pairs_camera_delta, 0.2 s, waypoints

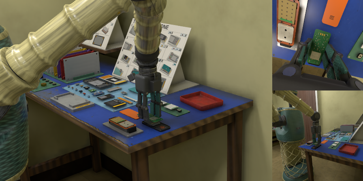R 49 80 1623, 5 95 32, 80 -23 56, 41. Base. Camera 645, -6 -95 -32

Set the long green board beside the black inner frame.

position x=+8 y=+15 z=+7 rotation rx=+0.2 ry=+0.2 rz=-0.5 grip=-6 | base forward=+0 left=+0 turn_left=+0.0
